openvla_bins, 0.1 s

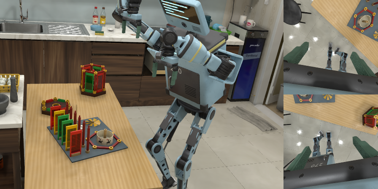R -66 -359 1949, -11 91 40, -70 -36 61, 110. L 105 -77 1597, -11 91 40, -70 -36 61, 110. Base. Camera 1025, 11 -91 -41

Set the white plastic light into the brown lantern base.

128 128 128 128 128 128 255 128 128 128 128 128 128 255 137 123 141
